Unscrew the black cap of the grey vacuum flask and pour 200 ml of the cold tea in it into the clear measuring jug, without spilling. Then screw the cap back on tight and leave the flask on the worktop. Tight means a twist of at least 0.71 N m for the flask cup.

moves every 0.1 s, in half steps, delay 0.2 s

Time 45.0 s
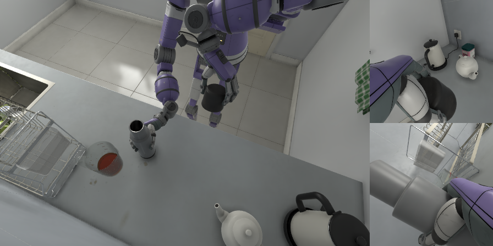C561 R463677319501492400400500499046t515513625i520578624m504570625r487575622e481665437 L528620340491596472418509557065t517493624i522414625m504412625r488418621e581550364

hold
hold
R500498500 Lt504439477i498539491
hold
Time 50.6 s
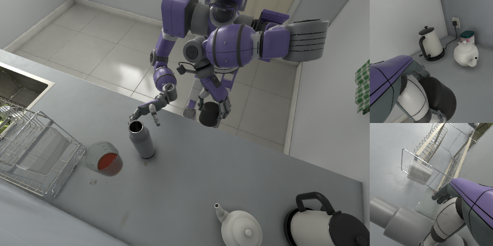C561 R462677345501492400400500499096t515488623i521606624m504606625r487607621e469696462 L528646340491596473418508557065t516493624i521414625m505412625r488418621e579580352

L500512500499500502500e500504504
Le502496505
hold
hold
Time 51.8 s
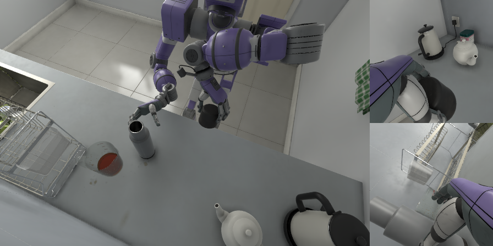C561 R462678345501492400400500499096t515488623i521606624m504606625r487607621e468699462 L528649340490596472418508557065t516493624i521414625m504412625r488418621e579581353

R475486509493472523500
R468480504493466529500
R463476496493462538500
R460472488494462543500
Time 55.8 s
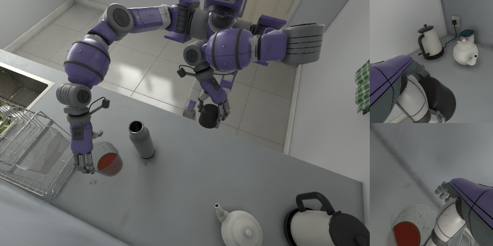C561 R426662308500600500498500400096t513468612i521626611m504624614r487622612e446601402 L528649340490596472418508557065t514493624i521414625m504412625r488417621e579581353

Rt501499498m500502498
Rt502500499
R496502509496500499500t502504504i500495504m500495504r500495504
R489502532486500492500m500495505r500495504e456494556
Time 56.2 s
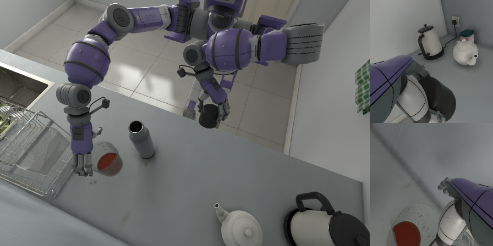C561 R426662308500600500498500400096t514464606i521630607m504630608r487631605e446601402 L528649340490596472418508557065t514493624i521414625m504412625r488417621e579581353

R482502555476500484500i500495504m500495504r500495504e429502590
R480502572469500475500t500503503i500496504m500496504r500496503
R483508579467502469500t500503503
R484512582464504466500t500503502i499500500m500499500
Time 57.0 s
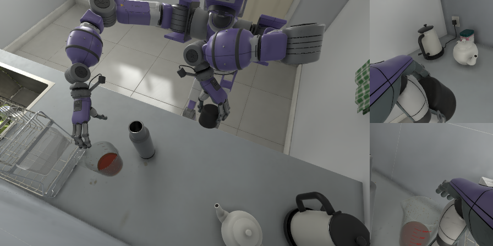C561 R422664332532586461485464408096t515472614i521620614m504622615r487623611e422616444 L528649340490596472418508557065t516493624i521414625m504412625r488418621e579581353

R496520559475518455500
R497522551479522457500i500501500
R499522540482522460500
R501522530484522465500
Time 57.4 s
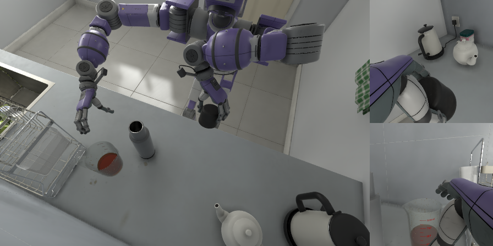C561 R422668344549564441461456419096t515472613i521622614m504623615r487623611e421631461 L528649340490596472418508557065t516493624i521414625m504412625r488418621e579581353

R503520525485522468500
R505520519487522469500
R505520515488522471500
R504520510490524472500e507522516
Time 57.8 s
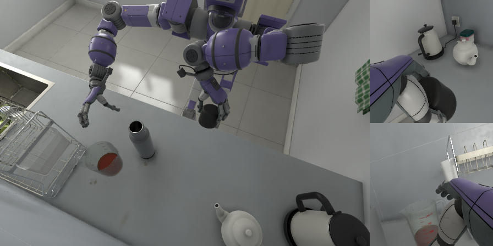C561 R422671349552545427439460432096t515471613i521622614m504623615r487623611e423636469 L528649340490596472418508557065t516493624i521414625m504412625r488418621e579581353

R506522507490528470500
R507526503489534468500 Lt504439477r501509499
R509528495487538467500
R510532485487542467500
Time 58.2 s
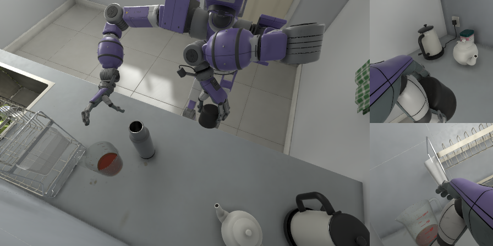C561 R423674350544529415420470448096t515471613i521622614m504623615r487623611e424641471 L528649340490596472418508557065t516493624i521414625m504412625r488418621e579581353

R513534473489544468500
R514536460490546470500
R516536448491544475500
R515532437491540479500
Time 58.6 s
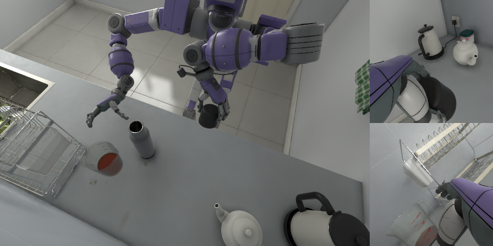C561 R425680345521514403404486477096t515471613i521622614m504623615r487623611e426653464 L528649340490596472418508557065t516493624i520414625m504412625r488418621e579581353

R513526436492534482500
R511522446494526487500
R509514463497516492500
R503506482499508497500
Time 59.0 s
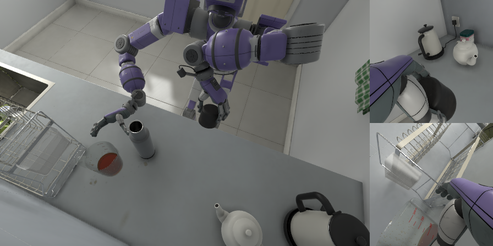C561 R427686332499507400400499501096t515471613i521622614m504623615r487623611e433669448 L528649340490596472418508557065t516493624i520414625m504412625r488418621e579581353

R500500496
hold
hold
R499504482
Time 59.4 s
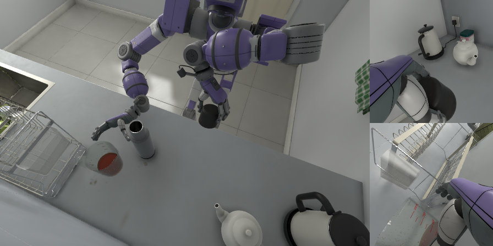C561 R427686330495507400400500505096t515471613i521622614m504623615r487623611e435671445 L528649340490596472418508557065t516493624i520414625m504412625r488418621e579581353

R497508464e509506467 Lt503439477
R497510449e514508454
R497508443e516510448
R499506444
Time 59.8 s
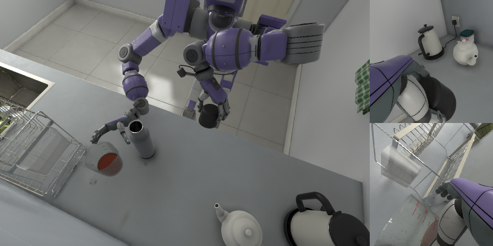C561 R426688324495507400400500505096t515471613i521622614m504623615r487623611e436672439 L528649340490596472418508557065t515493624i521414625m504412625r487418621e579581353

R498502447
R496500455
R497502464
R498500473
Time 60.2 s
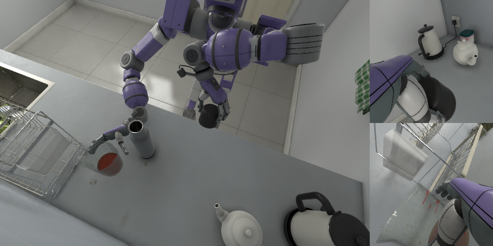C561 R426689313495507400400500505096t515471613i521622614m504623615r487623611e440674430 L528649340490596472418508557065t514493624i521414625m504412625r487418622e579581353

R499500480
hold
hold
hold
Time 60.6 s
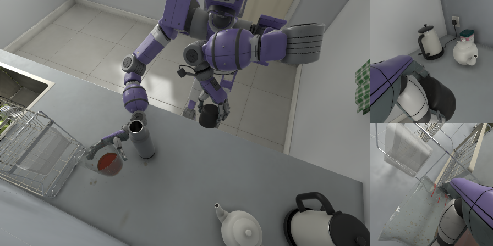C561 R426689309495507400400500505096t515471613i521622614m504623615r487623611e442674426 L528649340490596472418508557065t514493624i521414625m504412625r487418622e579581353

Ri500497502m500497502r500499502
Rt500503502i500495504m500495504r500496503
Ri500495504m500495504r500495504
Ri500494504m500495504r500495504
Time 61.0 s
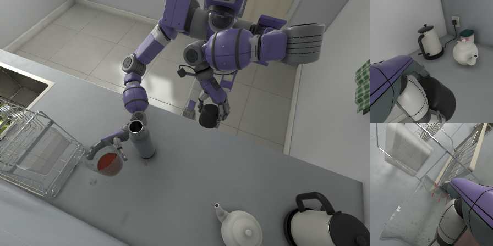C561 R426689309495507400400500505096t515472614i521619616m504620617r487621613e442674426 L528649340490596472418508557065t514493624i521414625m504412625r487418622e579581353

Rt500502502i500493504m500494504r500495503
Rt500503502i500498501m500494503r500494503
Rt500504502m500494503r500494503
Rt500505503m500495503r500496503
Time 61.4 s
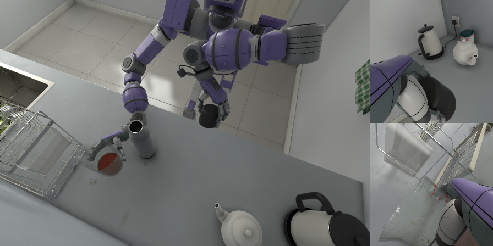C561 R426689309495507400400500505096t515476617i521613620m504613622r488614617e442674426 L528649340490596472418508557065t514493624i521414625m504412625r487418622e579581353

Rm500495503r500496502
Rt500501501i500499500m500499500r500495502 Lt506439477
Rt500512503i500492503m500496500
Rt501526506i500485505m500492501
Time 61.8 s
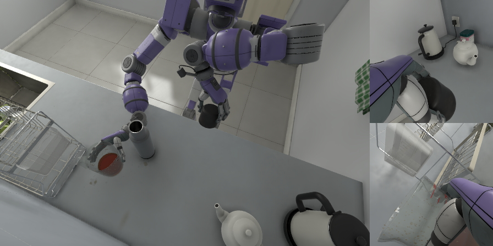C561 R426689309495507400400500505096t515479619i521614620m504609624r488609620e442674426 L528649340490596472418508557065t515493624i521414625m504412625r487418622e579581353

Rt501535506i500480506m500487502r500496501
Ri500480505m500486501r500494502
hold
hold
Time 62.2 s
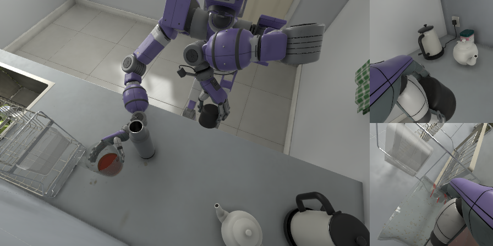C561 R426689309495507400400500505096t516484620i521611620m504609624r487608620e442675426 L528649340490596472418508557065t515493624i521414625m504412625r487418622e579581353

R498488499r500494502
R498476499
R499462502499500502500t499531504i500480505r501493502
R500456504499500504500
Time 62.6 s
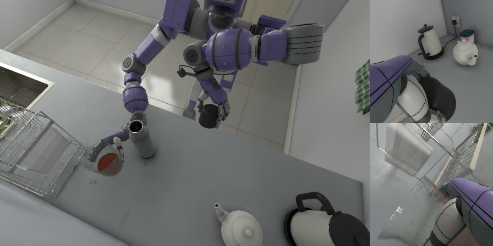C561 R425687309495507400400500505096t516484621i520612620m503610624r487609621e441674426 L528649340490596472418508557065t515493624i521414625m504412625r487418622e579581353

R498448506497500507500e483478506
R497442507497500512500t498529503i500478506m501484502r501491502
R497434512498500516500
R498430516496500520500
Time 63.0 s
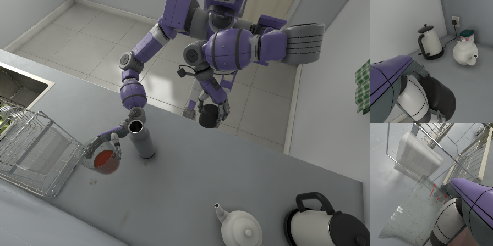C561 R425677310495506400400495505096t516485621i520613620m503611623r487609620e438670427 L528649340490596472418508557065t515493624i521414625m504412625r487418622e579581353

R499424519495500524500t497528503i501477506r501492502
R503428520495500528500
R504434521495502528500
R509440521494502530500t496527503m501483502e484480513
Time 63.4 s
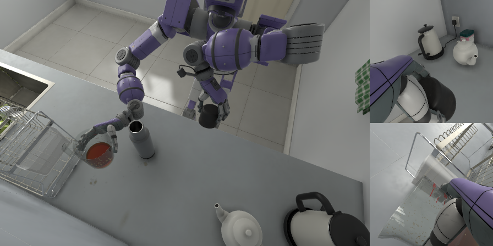C561 R425663313494502400402479506096t516485621i520613620m503611623r487609620e435666430 L528649340490596472418508557065t515493624i521414625m504412625r487418622e579581353

R511446520494500530500
R515452517496500531500
R517454516494500530500
R520460515494500530500
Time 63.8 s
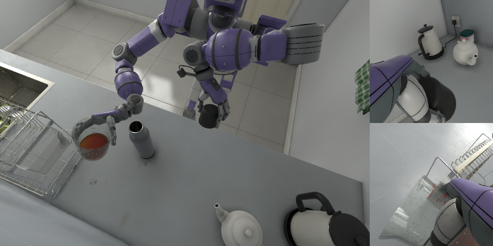C561 R427651317493498400409459507096t515485621i521613620m504611623r487610620e432663433 L528649340490596472418508557065t515493624i521414625m504412625r487418622e579581353

R522464515495500528500
R523468513497500529500
R525470512495500528500t497526503i500476506r501491502
R524474510495500528500
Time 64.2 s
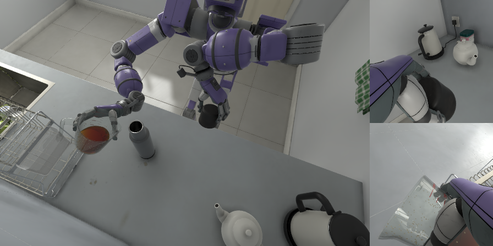C561 R431644320494494400419442509096t515485621i521613620m504611623r487610620e430661435 L528649340490596472418508557065t515493624i521414625m504412625r487418622e579581353

R523480507495500524500
R522484504496500522500
R518490503497500518500
R514492503498500514500t496525503
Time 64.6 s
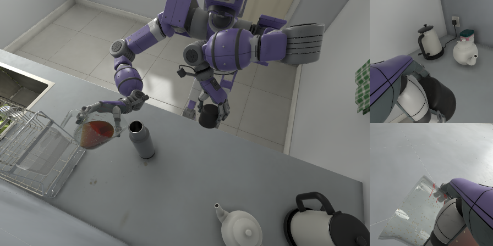C561 R436640322495489401430429511096t515485621i521612620m504611623r487609620e430661435 L528649340490596472418508557065t515493624i521414625m504412625r487418622e579581353

R509494504498500510500e496492500
R507496503498500510500
hold
hold
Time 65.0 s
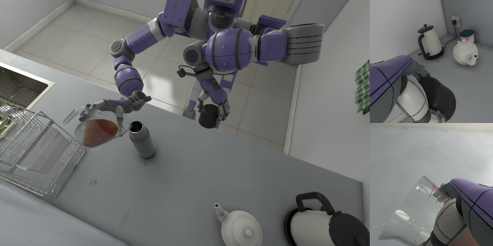C561 R438638322496488401437424512096t515484621i521612620m504610623r487609620e430660435 L528649340490596472418508557065t515493624i521414625m504412625r487418622e579581353

R500498500
Rt496524503m502483502
hold
hold
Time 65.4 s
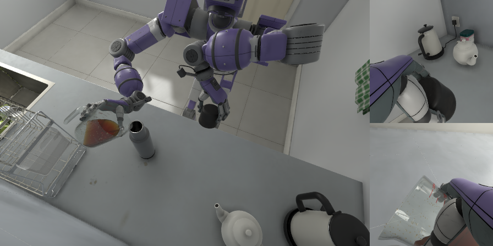C561 R439639322496488401437423512096t515484621i521612620m504610623r487609620e430660435 L528649340490596472418508557065t515493624i521414625m504412625r487418622e579581353

hold
hold
hold
hold
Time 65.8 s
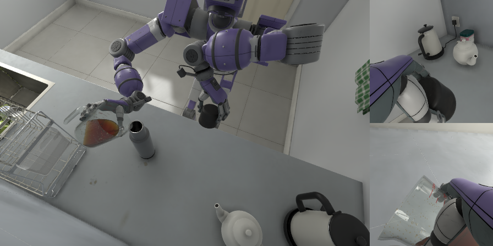C561 R439639322496488401437423512096t515484621i521612620m504610624r488609620e430660435 L528649340490596472418508557065t515493624i521414625m504412625r487418622e579581353

hold
hold
hold
hold
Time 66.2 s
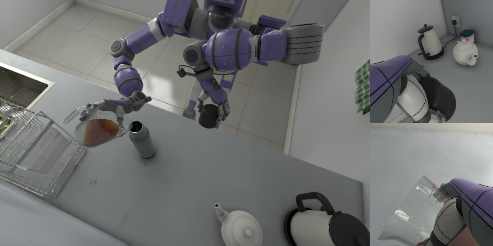C561 R439639322496488401437423512096t515484621i521612620m504610624r488609620e430660435 L528649340490596472418508557065t515493624i521414625m504412625r487418622e579581353

hold
Rt497524503i500476506m501482502r500491503
hold
hold
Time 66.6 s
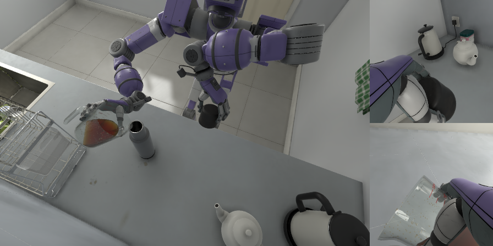C561 R439639322496488401437423512096t515484621i521612620m504610624r487609620e430660435 L528649340490596472418508557065t515493624i521414625m504412625r487418622e579581353

Rr501490503
hold
hold
Rr500489503
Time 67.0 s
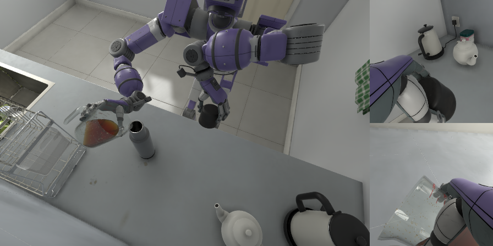C561 R439639322496488401437423512096t515484621i521612620m504610624r488609621e430660435 L528649340490596472418508557065t515493624i521414625m504412625r487418622e579581353

hold
hold
hold
hold
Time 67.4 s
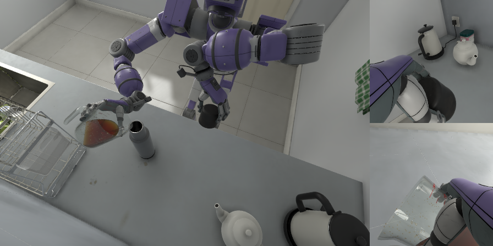C561 R439639322496488401437423512096t515484621i521612620m504610624r487608621e430660435 L528649340490596472418508557065t515493624i521414625m504412625r487418622e579581353

hold
hold
hold
hold
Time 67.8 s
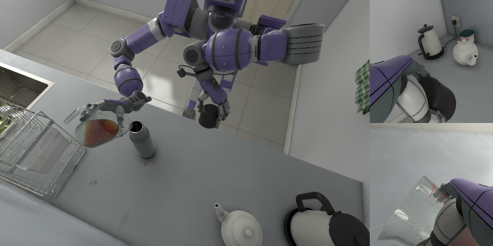C561 R439639322496488401437423512096t515484621i521611620m504610624r487608621e430660435 L528649340490596472418508557065t515493624i521414625m504412625r487418622e579581353

R502496501500500504500
R503496503499500508500
R503492503497500512500
R502492501497500512500
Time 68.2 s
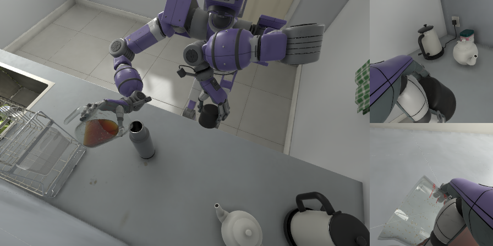C561 R439638323496488401439421512096t515483621i521611620m504610624r487608621e430660435 L528649340490596472418508557065t515493624i521414625m504412625r487418622e579581353

R502490501497500512500
R502492501498500510500
R502492501499500508500
hold
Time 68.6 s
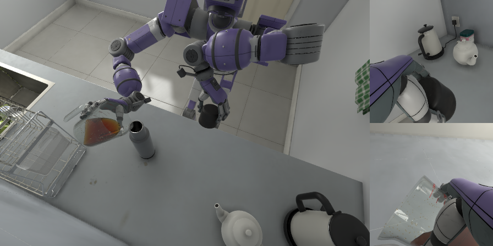C561 R439637323497486401445417513096t515483621i521611620m504610624r487608621e429659436 L528649340490596472418508557065t515493624i521414625m504412625r487418622e579581353

hold
hold
hold
hold
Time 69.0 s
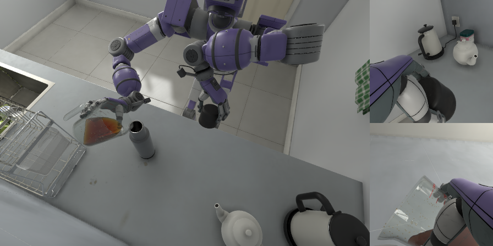C561 R439636323497486401447416514096t515483621i521611620m504610624r487608621e429659436 L528649340490596472418508557065t515493624i521414625m504412625r487418622e579581353

hold
hold
hold
hold
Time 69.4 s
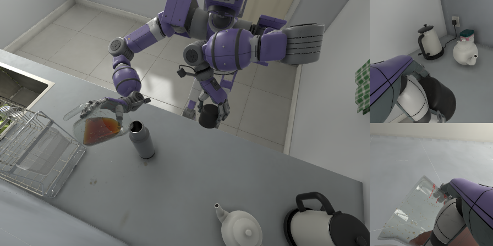C561 R439636323497486401447416514096t515483621i521611620m504610624r487608621e429659436 L528649340490596472418508557065t515493624i521414625m504412625r487418622e579581353

hold
hold
hold
hold
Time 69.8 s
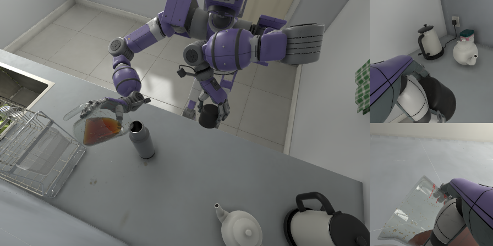C561 R439636323497486401447416514096t515483621i521611620m504610624r487608621e429659436 L528649340490596472418508557065t515493624i521414625m504412625r487418622e579581353

hold
hold
hold
hold
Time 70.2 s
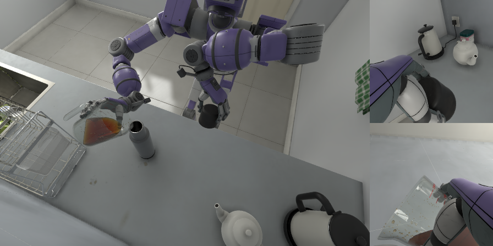C561 R439636323497486401447416514096t515483621i521611620m504610624r487608621e429659436 L528649340490596472418508557065t515493624i521414625m504412625r487418622e579581353

Lt507438477m500521496
hold
hold
hold
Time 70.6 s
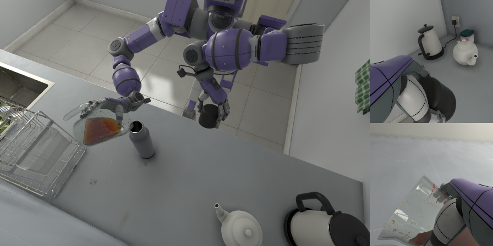C561 R439636323497486401447416514096t515483621i521611620m504610624r487608621e429659436 L528649340490596472418508557065t516493624i520413625m503412625r487418622e579581353

hold
Lt504438477i500538491r502509498
hold
hold
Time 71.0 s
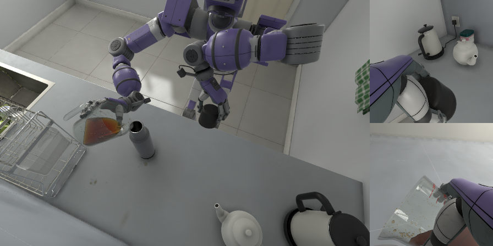C561 R439636323497486401447416514096t515483621i521611620m504610624r487608621e429659436 L528649340490596472418508557065t517493624i520413625m503412625r487418621e579581353

hold
hold
hold
hold
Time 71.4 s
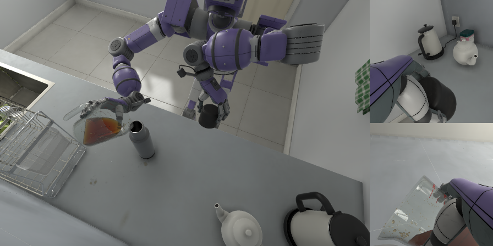C561 R439636323497486401447416514096t515483621i521611620m504610624r487608621e429659436 L528649340490596472418508557065t516493624i521414625m503412625r487418621e579581353

hold
Lt503438477m502521496
hold
Ri500476506m501482503r501490503
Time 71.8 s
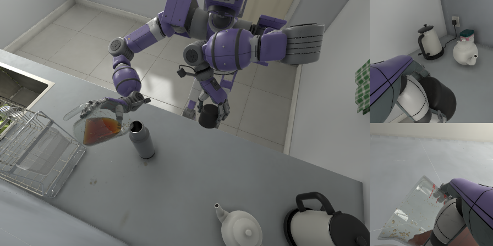C561 R439636323497486401447416514096t515483621i521611620m504610624r487608621e429659436 L528649340490596472418508557065t516493624i521414625m503412625r487418621e579581353

hold
hold
hold
hold
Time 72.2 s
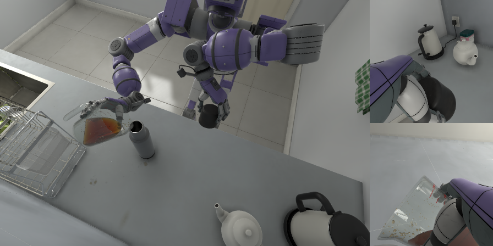C561 R439636323497486401447416514096t515483621i521611620m504609625r488608621e429659436 L528649340490596472418508557065t514493624i521414625m504412625r488418621e579581353

hold
hold
hold
hold
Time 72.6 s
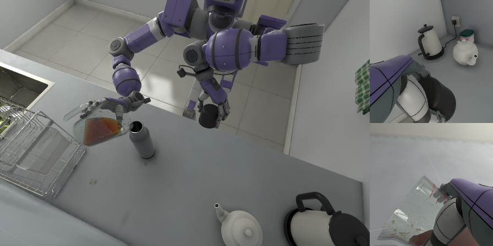C561 R439636323497486401447416514096t515483621i521611620m504609625r488608622e429659436 L528649340490596472418508557065t514493624i521414625m504412625r488418621e579581353

hold
hold
hold
hold
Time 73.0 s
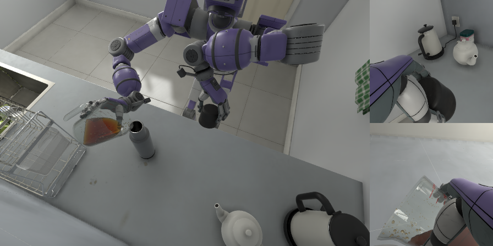C561 R439636323497486401447416514096t515483621i521611620m504609625r488608622e429659436 L528649340490596472418508557065t514493624i521414625m504412625r488418621e579581353

hold
Lt507438477r501509499
hold
hold
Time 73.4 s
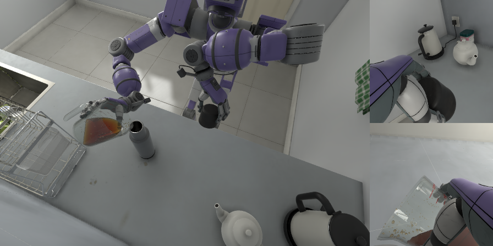C561 R439636323497486401447416514096t515483621i521611620m504609625r488608622e429659436 L528649340490596472418508557065t514493624i521414625m504412625r488418621e579581353

hold
hold
hold
hold
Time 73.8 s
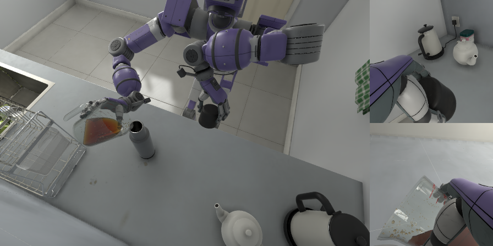C561 R439636323497486401447416514096t515483621i521611620m504609625r488608622e429659436 L528649340490596472418508557065t515493624i521414625m504412625r488418621e579581353

hold
Ri500475506
hold
hold
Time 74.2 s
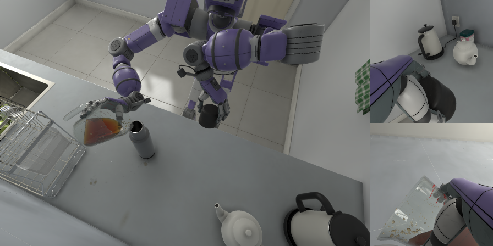C561 R439636323497486401447416514096t515483621i521611621m504609625r488608622e429659436 L528649340490596472418508557065t515493624i521414625m504412625r488418621e579581353

hold
hold
hold
hold
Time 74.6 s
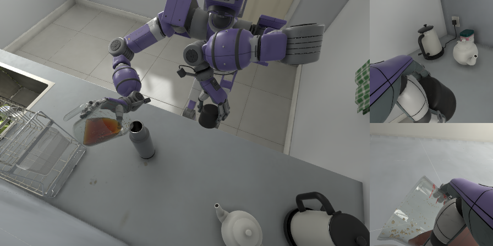C561 R439636323497486401447416514096t515483621i521611621m504609625r488608622e429659436 L528649340490596472418508557065t515493624i521414625m504412625r488418621e579581353

hold
hold
hold
hold
